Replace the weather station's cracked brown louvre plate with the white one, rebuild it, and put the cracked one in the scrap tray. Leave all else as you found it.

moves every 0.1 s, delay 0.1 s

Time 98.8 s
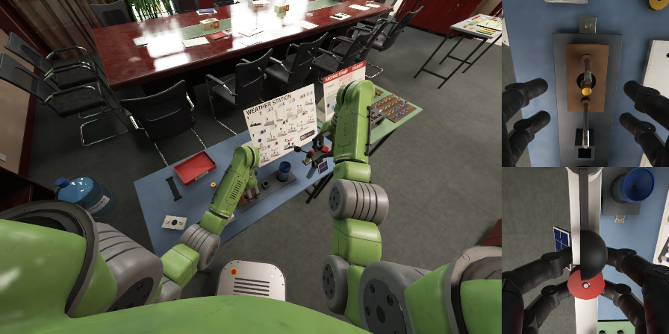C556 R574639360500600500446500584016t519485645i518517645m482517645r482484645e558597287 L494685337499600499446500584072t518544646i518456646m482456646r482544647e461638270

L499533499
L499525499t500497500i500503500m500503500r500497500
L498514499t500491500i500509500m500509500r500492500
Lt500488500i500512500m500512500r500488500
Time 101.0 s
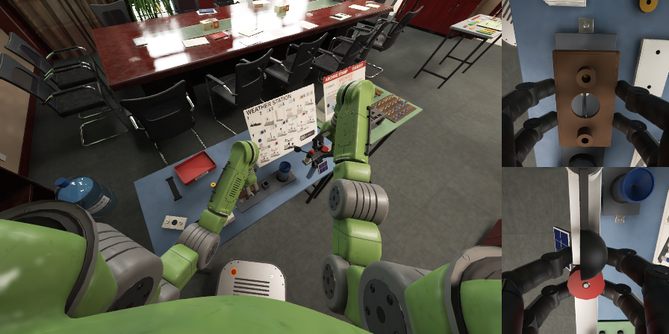C556 R574639360500600500446500584016t519485645i518517645m482517645r482484645e558597287 L494676337500600500446500584051t518534646i518466646m482467646r482534646e461634271

L465496527500498500500
L453502532500498500500
L446508532500498500500
L443511530501497500500
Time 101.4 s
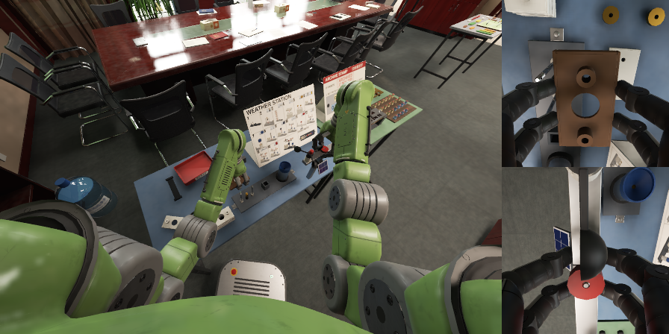C556 R574639360500600500446500584016t519485645i518517645m482517645r482484645e558597287 L480673348500600500444500583051t518534646i518466646m482467646r482534646e459632277

L443513528501497501500
L443514527501497501500
L444515527
L444516527501498500500
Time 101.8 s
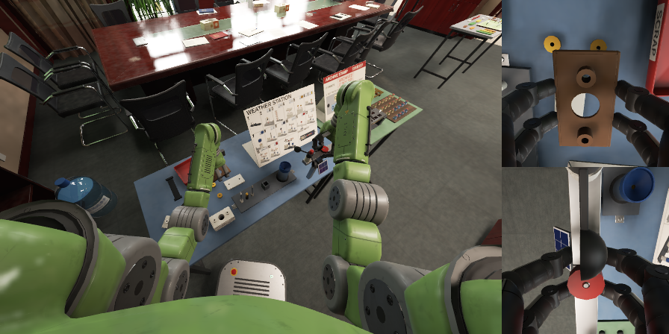C556 R574639360500600500446500584016t519485645i518517645m482517645r482484645e559597287 L457678361501600499441501580051t518534646i518466646m482467646r482534646e452631286

L444517527501497501500
L444517527501497501500
L447518525502497501500
L452518522
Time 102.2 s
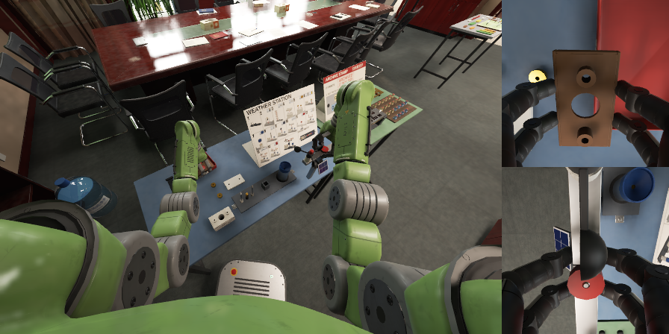C556 R574639360500600500446500584016t519485645i518517645m482517645r482484645e559597286 L434686373501600498438502578051t518534646i518466646m482467646r482534646e444629297

L466517516502498501500
L480513509
L492507503
hold
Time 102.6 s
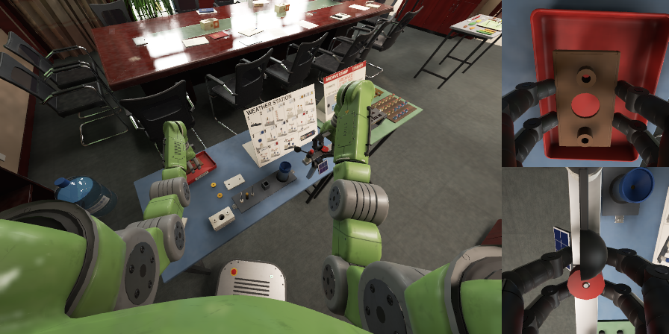C556 R574639360500600500446500584016t519485645i518517645m482517645r482484645e559597286 L419693380500600499436501577051t518534646i518466646m482467646r482534646e437625305

hold
hold
hold
hold
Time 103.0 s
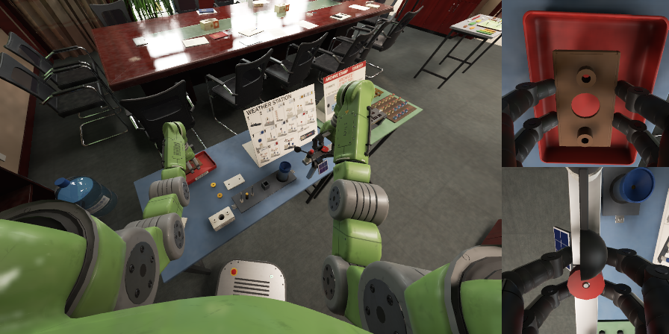C556 R574639360500600500446500584016t519485645i518517645m482517645r482484645e559597286 L418693380500600500436500577051t518534646i518466646m482467646r482534646e437625305

L503501500500513500500
L507503502500526500500
L509505503500535500500
L509506502500537500500
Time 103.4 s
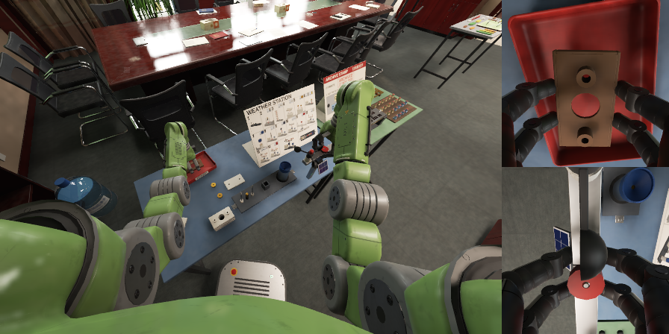C556 R574639360500600500446500584016t519485645i518517645m482517645r482484645e559597286 L420695381500600500456500590051t518534646i518466646m482467646r482534646e437624306

L506510501500526500500
L503514500500511500500
L501516499
L500514499t500488498i500517497m500516497r500483497
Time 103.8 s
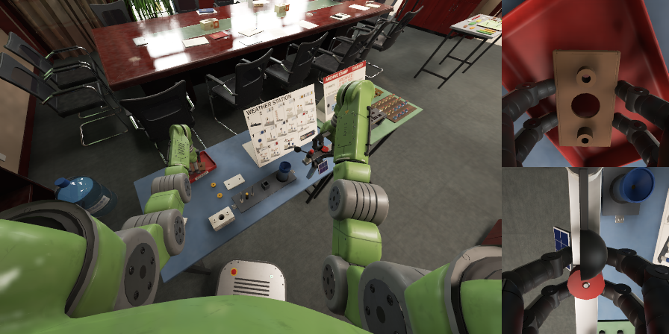C556 R574639360500600500446500584016t519485645i518517645m482517645r482484645e559597286 L422700382500600499485501599051t518534646i518466646m482467646r482534646e438623308

L500509498t500496499i500506499m500506499r500494499
Lt500501500i500499500m500499500r500501500
Lt500501500i500499500m500499500
Lt500502500i500499500m500498500r500502500
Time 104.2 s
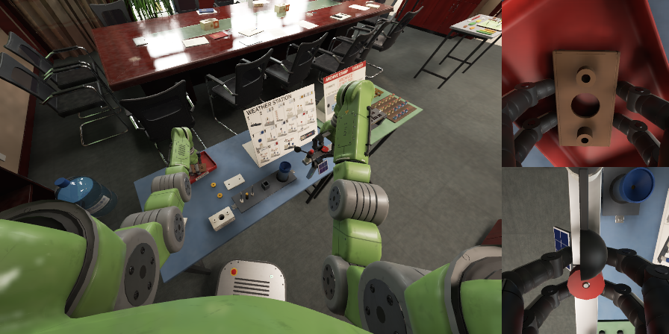C556 R574639360500600500446500584016t519485645i518517645m482517645r482484645e559597286 L422703383500600500485500599054t518535646i518465646m482465646r482535646e438623308

Lt500502500i500498500m500498500r500502500
Lt500504500i500496500m500496500r500504500
Lt500503500i500495500m500495500r500504500
Lm500494500r500504500
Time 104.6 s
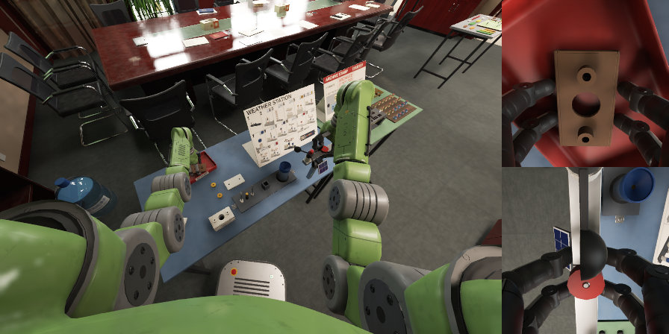C556 R574639360500600500446500584016t519485645i518517645m482517645r482484645e559597286 L422703382500600500485500599060t518538646i518462646m482464646r482538646e438623308

Li500497500
Lm500495500r500503501
hold
Li500499500m500496500
Li500501500
hold
L500497498m500496500
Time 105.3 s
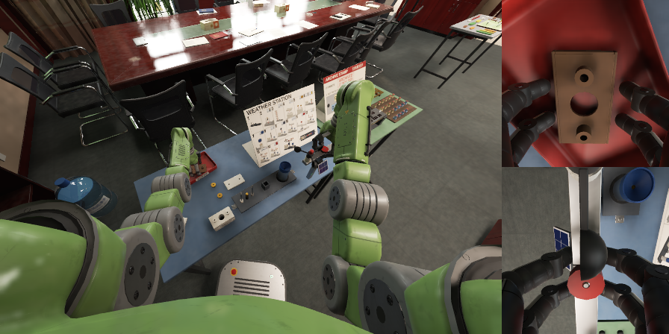C556 R574639360500600500446500584016t519485645i518517645m482517645r482484645e559597286 L422703383500600500485500599064t518539646i518459646m482461646r482540646e438624308

L500485498i500501500
L500472498500501500500m500498500r500501500
L500468498m500501500r500499499
L500472498
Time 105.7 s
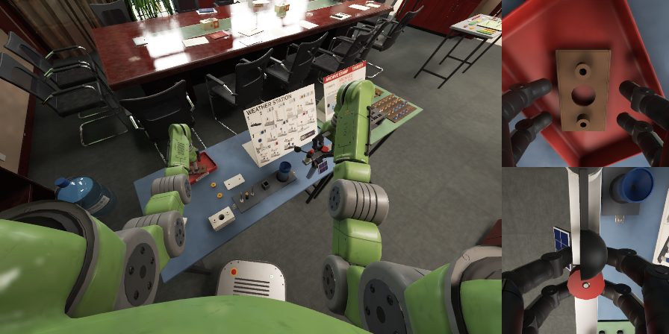C556 R574639360500600500446500584016t519485645i518517645m482517645r482484645e559597286 L422696382500600500486500599063t518540646i518460646m482458646r482541647e438624307

L500482499m500502500r500499500
hold
hold
hold
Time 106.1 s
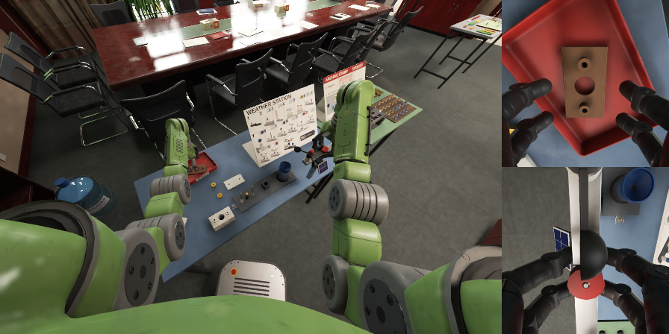C556 R574639360500600500446500584016t519485645i518517645m482517645r482484645e559597286 L422690382500600500486500599063t518540646i518460646m482460646r482540646e438623306

hold
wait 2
R501498499 B499499501
R502498499 B498498503
R503498499500501500500 B496497505
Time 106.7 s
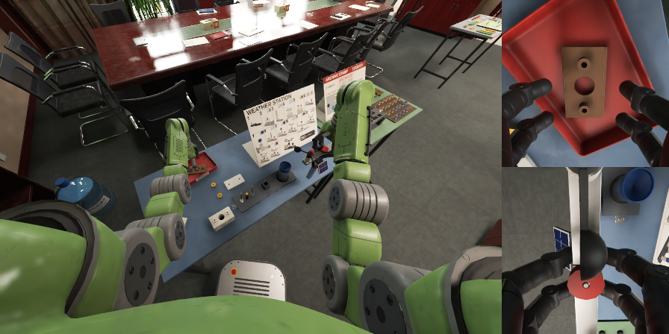C556 R574639360500600500446500584016t519485645i518517645m482517645r482484645e559597286 L422691382500600500486500599063t518540646i518460646m482460646r482540647e438623306

R504498499500502500500 B495496507
R505498500500502500500 B494495508
R505498500500502500500 B493494510
R506498501500502500500 B492493511
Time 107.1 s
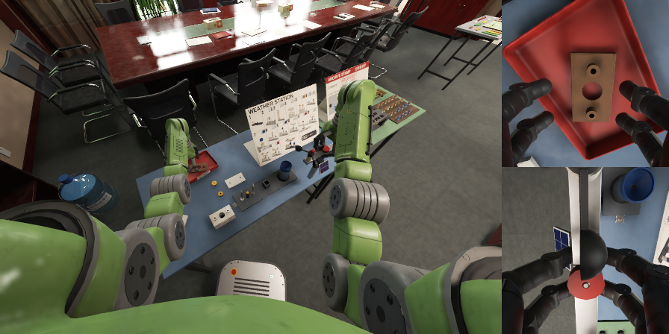C556 R575639360500600500447500585016t519485645i518517645m482517645r482484645e560597287 L422691382500600500486500599063t518540646i518460646m482460646r482540647e438623306

R506498501500502500500 B492493511
R506498501501502500500 B492493510
R505499500501502500500 B493494510
R504498500500502500500 B494495509
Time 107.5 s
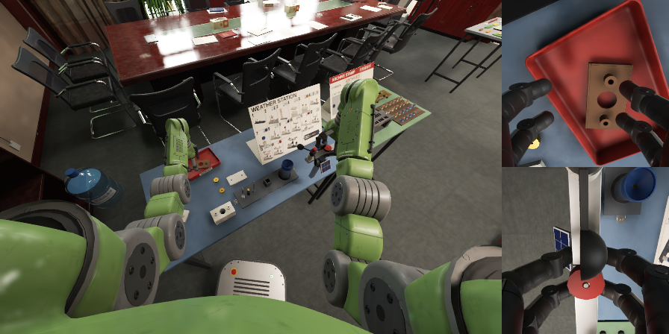C556 R578639361500600500450500586016t519485645i518517645m482517645r482484645e561597289 L422690382500600500486500599063t518540646i518460646m482460646r482540647e438623306

R503498500500502500500 B495496508
R502498501 B495496506
B497497504
R501498498
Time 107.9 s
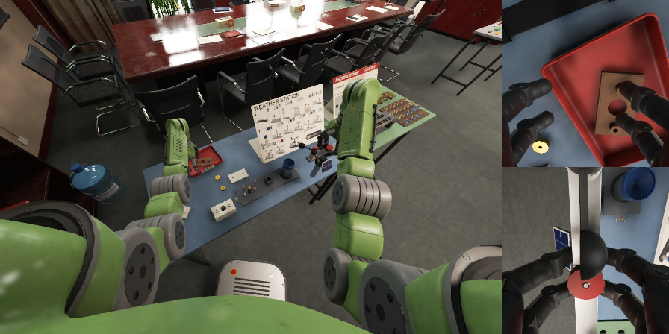C556 R579639362500600500452500588016t519485645i518517645m482517645r482484645e561597289 L422691382500600500486500599063t518540646i518460646m482460646r482540647e438622306

R501498498 B500500501
R500498499500501500500 B499500501
R500498499 B499499502
R501498499 B498498502
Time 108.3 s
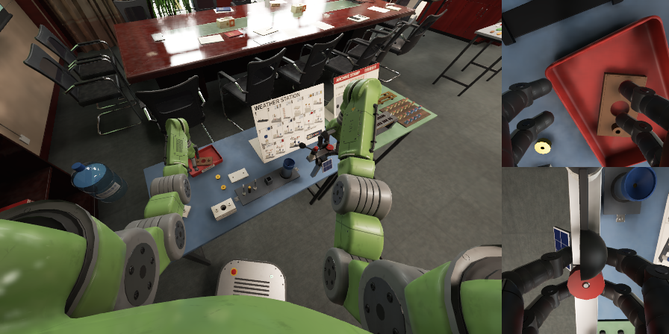C556 R580639362500600500452500588016t519485645i518517645m482517645r482484645e561597289 L422691382500600500486500599063t518540646i518460646m482460646r482540647e438622306

B498498503
R503498498500501500500 B497498503
R503498498 B497498504
R502498500500501500500 B497497505
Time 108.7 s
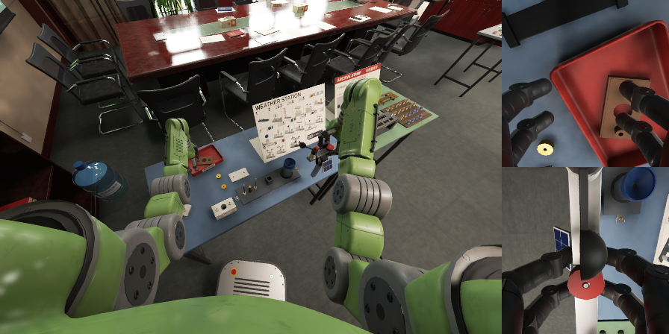C556 R580639362500600500453500588016t519485645i518517645m482517645r482484645e562597290 L422691382500600500486500599063t518540646i518460646m482460646r482540647e438623306

R502498500500501500500 B497497505
R502498500 B496497505
R503498499500501500500 B496497505
R503497499501502500500 B496496506
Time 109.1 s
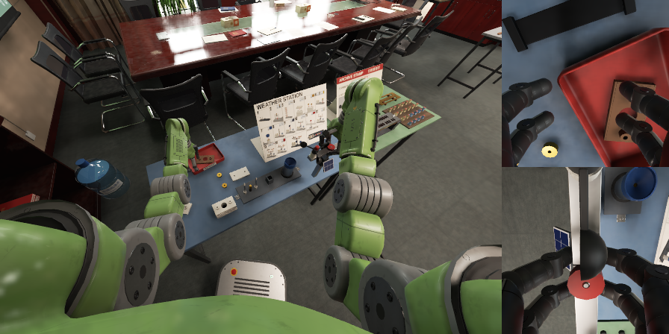C556 R581639363500600499454500589016t519485645i518517645m482517645r482484645e562597290 L422691382500600500486500599063t518540646i518460646m482460646r482540647e438622306

R503498499 B496496506
R503499499500501500500 B496496506
R503498499 B496497505
R503498500500501500500 B496497505
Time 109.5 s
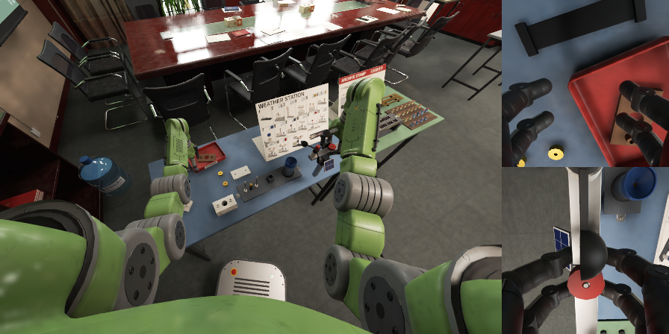C556 R582639363500600500456500590016t519485645i518517645m482517645r482484645e563597291 L422691382500600500486500599063t518540646i518460646m482460646r482540647e438623306

R502498500 B496497505
R502497499500501499500 B496497506
R502498499500501499500 B496497505
R502498499500501500500 B497497504
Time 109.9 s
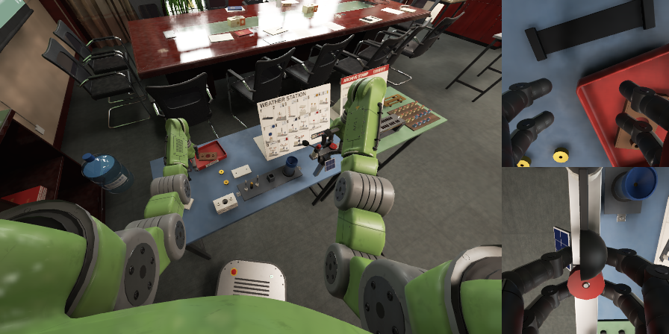C556 R584639363500600500457500590016t519485645i518517645m482517645r482484645e564596291 L422691382500600500486500599063t518540646i518460646m482460646r482540647e438623306

R502498499t499538474i501447454m501448459r501551457 B498498503
R502498499500501500500 B498499503
B498499502
B499499502
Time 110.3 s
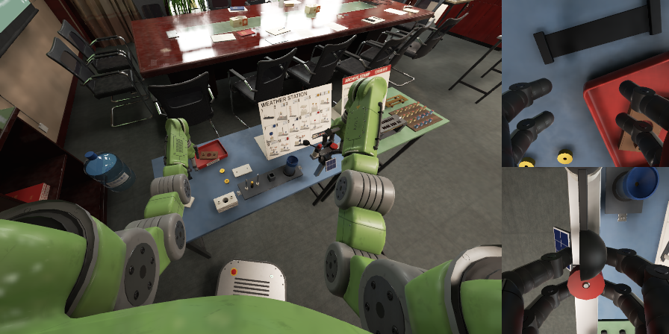C556 R584639364500600499458501591016t518485645i518517645m482517645r482484645e564596292 L422690382500600500486500599063t518540646i518460646m482460646r482540647e438622306

R500497498
hold
hold
hold
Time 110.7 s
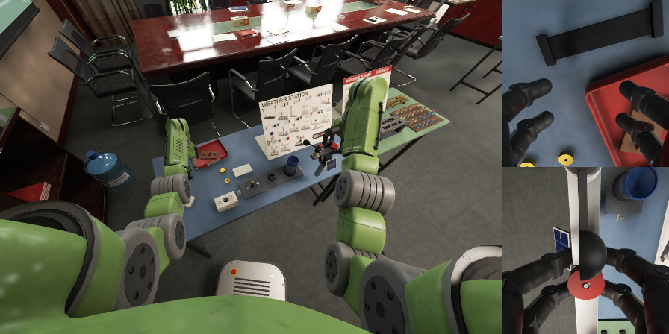C556 R585639364500600499459501591016t518485645i518517645m482517645r482484645e564596292 L422691382500600500486500599063t518540646i518460646m482460646r482540647e438623306

L497500485500503500500t500504500i500496500m500496500r500504500
L494501469500507500500
L491502452500511500500r500503500
L490502442500513500500
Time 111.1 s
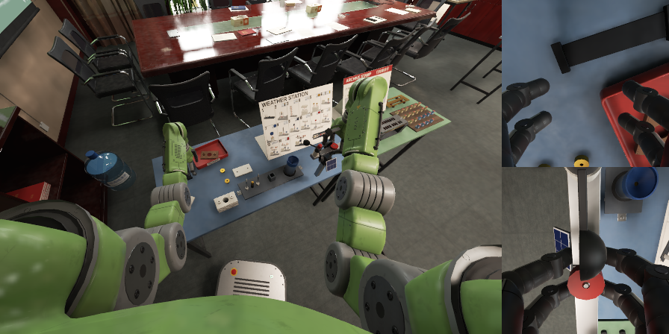C556 R585639364500600499459501591016t518485645i518517645m482517645r482484645e564596291 L420691374500600500492500600070t518543646i518457646m482457646r482543647e438626300

L489504437500514500500
L488504437499515500500
L488507440499515500500
L489509446499513500500
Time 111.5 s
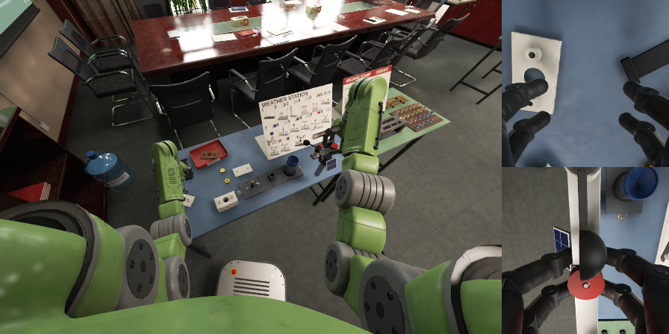C556 R585639364500600499459501591016t518485645i518517645m482517645r482484645e564596292 L416692353500600501510499599071t518543646i518456646m482456646r482544647e441635279

L493511460499510500500
L496510476499506500500
L497507488499503500500
hold
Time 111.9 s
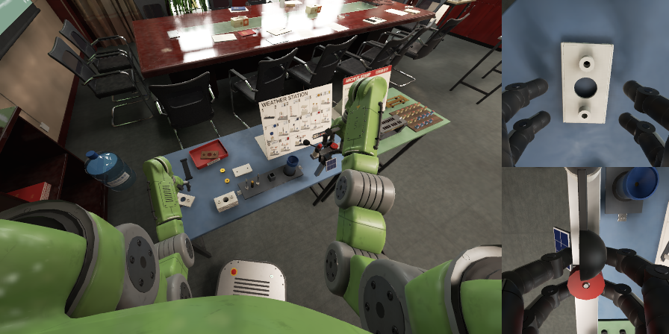C556 R585639364500600499459501591016t518485645i518517645m482517645r482484645e564596293 L413697336500600501525499597071t518543646i518456646m482456646r482544647e443639265

hold
hold
L499508502
L499516504500501500500
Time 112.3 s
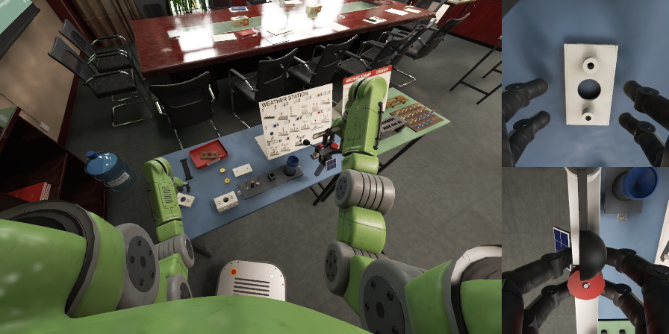C556 R585639364500600499459501591016t518485645i518517645m482517645r482484645e564596292 L413697335500600500525500597071t518543646i518456646m482456646r482544647e444639264

L499518503
L499514501
L500508499
hold
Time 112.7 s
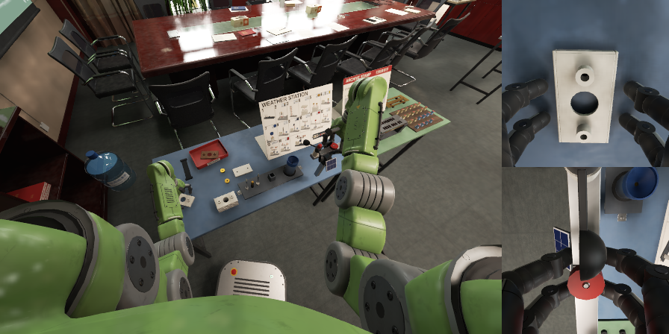C556 R585639364500600499459501591016t518485645i518517645m482517645r482484645e564596292 L412704337500600500526500596071t518543646i518456646m482456646r482543646e443640266

hold
Lt500497500i500503500m500503500r500497500
Lt500491500i500509500m500509500r500491500
Lt500488500i500512500m500512500r500488500
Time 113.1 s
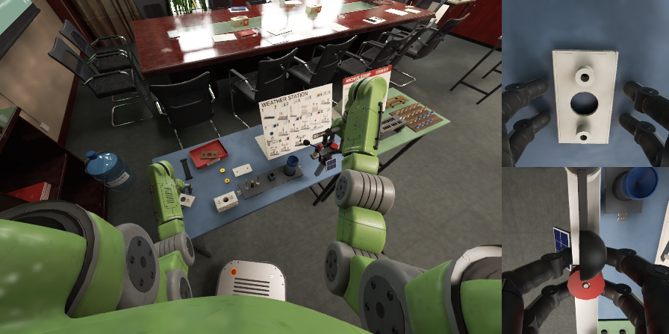C556 R585639364500600499459501591016t518485645i518517645m482517645r482484645e564596292 L412704337500600500526500596069t518542646i518457646m482457646r482543646e443640266

Lt500490500i500511500m500512500r500488500
Lt500496500m500506500r500493500
Lt500491498i500514498m500513498r500488498
Lt500485496i500523495m500522495r500479495
Lt500484496i500524494m500523494
hold
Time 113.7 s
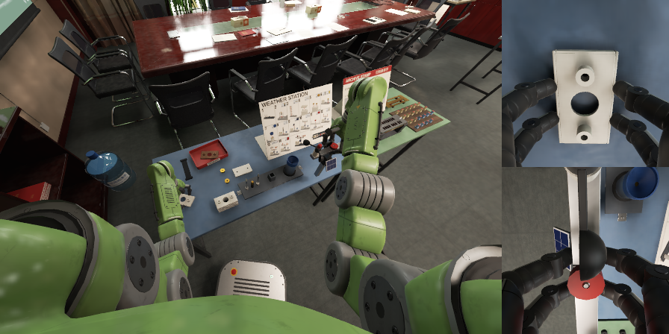C556 R585639364500600499459501591016t518485645i518517645m482517645r482484645e564596292 L412704337500600500526500597051t518533646i518465646m482466646r482533646e443640266

L500501499500500500500r500480495
Lm500522495
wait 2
L501489499500499500500
L504478500500497500500
L513467503500495500500
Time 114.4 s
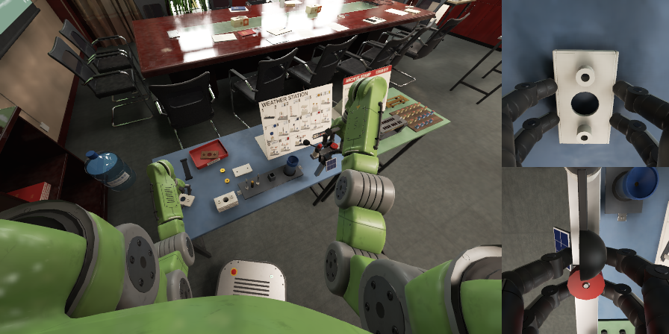C556 R585639364500600499459501591016t518485645i518517645m482517645r482484645e564596292 L413701337500600500525500597051t518533646i518466646m482466646r482533646e443640265

L526465504500492500500
L540466507500490500500
L550470509499489500500
L555475510499488499500
